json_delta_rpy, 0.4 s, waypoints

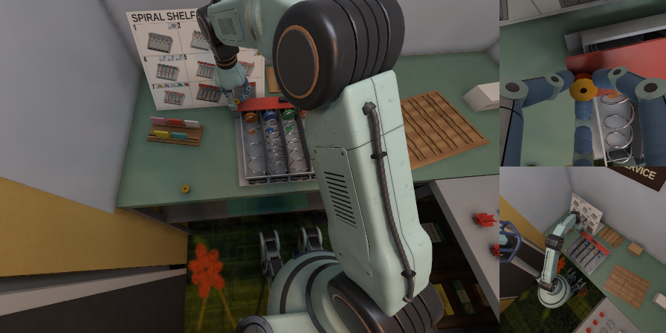R 531 209 87, 0 -10 -100, -64 -76 8, 22, tips 0 -18 145, 17 9 145, -16 10 146. Base. Camera 39 205 602, 42 -4 -90, -9 -100 0

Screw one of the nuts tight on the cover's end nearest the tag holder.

{"arm": {"position": {"x": -0.3, "y": 0.0, "z": 0.0}, "rotation": {"roll": 4.9, "pitch": 0.2, "yaw": -3.1}, "grip": 0.06, "thumb": {"thumb_x": 0.0, "thumb_y": -1.1, "thumb_z": 0.0}, "index": {"index_x": 1.1, "index_y": 0.1, "index_z": 0.0}, "middle": {"middle_x": -1.0, "middle_y": 1.0, "middle_z": 0.0}}, "base": {"forward": 0.1, "left": -0.2, "turn_left": 0.0}}
